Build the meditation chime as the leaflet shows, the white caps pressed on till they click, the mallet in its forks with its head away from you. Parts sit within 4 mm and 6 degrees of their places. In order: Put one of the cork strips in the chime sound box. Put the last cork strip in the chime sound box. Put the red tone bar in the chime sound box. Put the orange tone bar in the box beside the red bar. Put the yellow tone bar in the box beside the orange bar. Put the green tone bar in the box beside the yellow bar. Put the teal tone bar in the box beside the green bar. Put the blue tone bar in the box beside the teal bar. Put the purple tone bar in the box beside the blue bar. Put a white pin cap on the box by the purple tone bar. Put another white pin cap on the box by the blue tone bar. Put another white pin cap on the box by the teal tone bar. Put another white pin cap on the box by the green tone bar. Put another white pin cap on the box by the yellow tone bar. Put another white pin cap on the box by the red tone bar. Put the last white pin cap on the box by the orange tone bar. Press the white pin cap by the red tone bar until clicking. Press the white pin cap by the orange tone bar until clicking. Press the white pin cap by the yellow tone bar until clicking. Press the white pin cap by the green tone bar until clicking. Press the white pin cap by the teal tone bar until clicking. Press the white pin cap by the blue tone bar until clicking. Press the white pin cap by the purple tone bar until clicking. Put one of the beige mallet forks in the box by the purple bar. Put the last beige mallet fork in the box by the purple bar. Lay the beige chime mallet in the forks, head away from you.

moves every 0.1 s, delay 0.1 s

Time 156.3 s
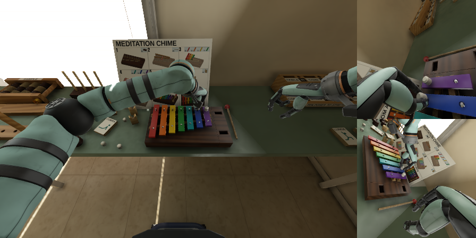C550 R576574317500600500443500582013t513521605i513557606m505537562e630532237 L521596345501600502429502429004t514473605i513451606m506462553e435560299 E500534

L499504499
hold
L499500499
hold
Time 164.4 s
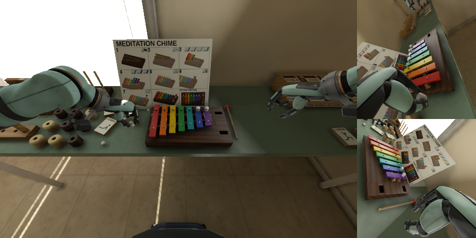C550 R576574317500600500443500582013t513521605i513557606m505537562e630532237 L464588320500600499417499445004t513474604i513452606m506462553e384554273 E500534

L545494521501497500500
L544494522501497499500
L544494522501497499500
L544495522501497500500
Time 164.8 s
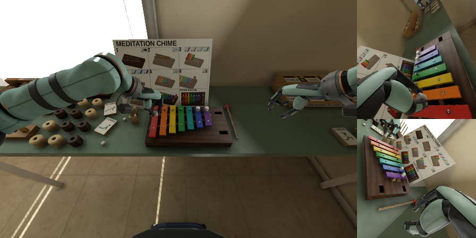C550 R576574317500600500443500582013t513521605i513557606m505537562e630532237 L484585331500600499419499441004t513474604i513452606m506462553e402555288 E500534

L544496522501497500500
L544497521501497499500
L541504520501497499500
L535513518501497499500
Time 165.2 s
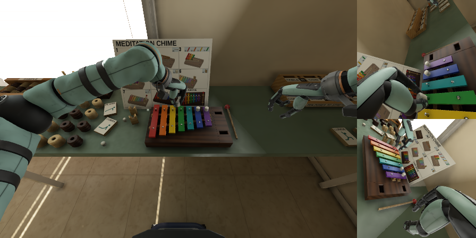C550 R576574317500600500443500582013t513521605i513557606m505537562e630532237 L504584341499600499422499438004t513474604i513452606m506462553e423554297 E500534

L521520511
L506522504
L499514500
hold
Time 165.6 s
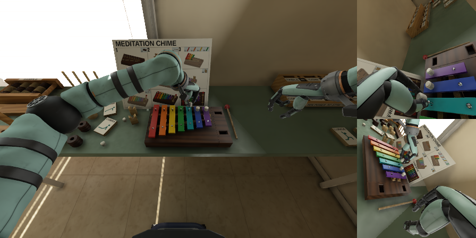C550 R576574317500600500443500582013t513521605i513557606m505537562e630532237 L512592345500600499423499436004t513474604i513452606m506462553e428559298 E500534

hold
hold
L499500499501500499500
L498501499502500498500
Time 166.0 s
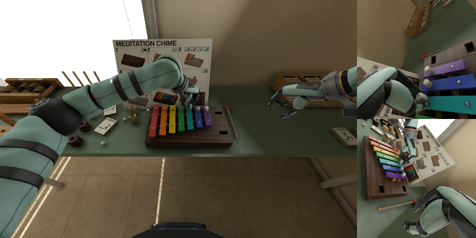C550 R576574317500600500443500582013t513521605i513557606m505537562e630532237 L512593345500600500423500436004t513474604i513452606m506462553e428559298 E500534

L497502498502500498500
L498503498
L499504499
L499504499
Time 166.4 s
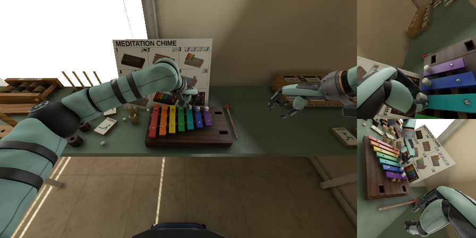C550 R576574317500600500443500582013t513521605i513557606m505537562e630532237 L512595345502600502423503436004t513474604i513452606m506462553e427561297 E500534

L499503499
L499503499
L499502499
hold
